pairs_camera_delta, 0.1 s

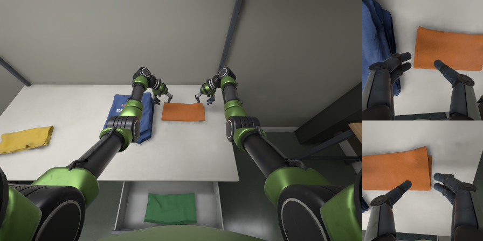R 147 -125 965, -9 49 87, 100 4 8, 45, tips 0 -32 145, 12 31 146, -12 30 146. L -114 -124 966, 9 49 87, 100 -4 -8, 46, tips 0 32 146, 12 -31 147, -12 -31 147. Base. Head 0 57. Camera 1663, 0 -54 -84

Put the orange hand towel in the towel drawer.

R: position x=+0 y=+4 z=+6 grip=+1 thumb thumb_x=+0 thumb_y=+0 thumb_z=+0 index index_x=+0 index_y=+1 index_z=+0 middle middle_x=+0 middle_y=+0 middle_z=+0 | L: position x=+0 y=+4 z=+6 grip=-1 thumb thumb_x=+0 thumb_y=+0 thumb_z=+0 index index_x=+0 index_y=+0 index_z=+0 middle middle_x=+0 middle_y=+0 middle_z=+0 | base forward=+0 left=+0 turn_left=+0.0
